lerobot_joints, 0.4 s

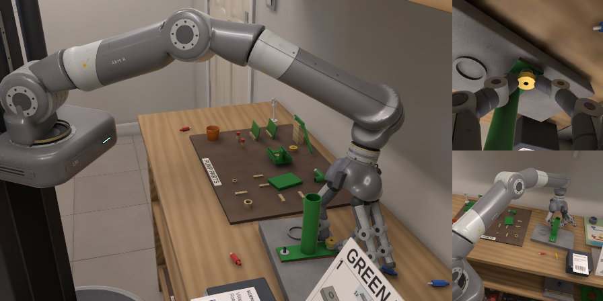R joints -15 64 -19 50 -24 94 3, 747 26 64, -17 -25 -95, 88 -47 -4, 19, tips 0 -24 175, 30 114 166, 0 18 177, -30 118 163. Torso joints 740. Camera 819 -793 675, -31 83 -46, 94 35 0
{"j1.pos": -15.4, "j2.pos": 64.2, "j3.pos": -19.1, "j4.pos": 50.2, "j5.pos": -24.2, "j6.pos": 93.7, "j7.pos": 3.4, "grip.pos": 12, "thumb_x.pos": 0.0, "thumb_y.pos": -23.9, "thumb_z.pos": 174.8, "index_x.pos": 30.3, "index_y.pos": 113.9, "index_z.pos": 166.2, "middle_x.pos": 0.0, "middle_y.pos": 18.1, "middle_z.pos": 177.0, "ring_x.pos": -30.3, "ring_y.pos": 117.6, "ring_z.pos": 163.2, "t1.pos": 739.7}

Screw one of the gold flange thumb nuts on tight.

{"j1.pos": -8.9, "j2.pos": 73.1, "j3.pos": -24.6, "j4.pos": 33.0, "j5.pos": -16.3, "j6.pos": 115.2, "j7.pos": 38.8, "grip.pos": 2, "thumb_x.pos": 0.0, "thumb_y.pos": -14.2, "thumb_z.pos": 171.9, "index_x.pos": 30.3, "index_y.pos": 109.0, "index_z.pos": 169.8, "middle_x.pos": 0.0, "middle_y.pos": 2.6, "middle_z.pos": 170.9, "ring_x.pos": -30.3, "ring_y.pos": 106.3, "ring_z.pos": 170.6, "t1.pos": 739.9}
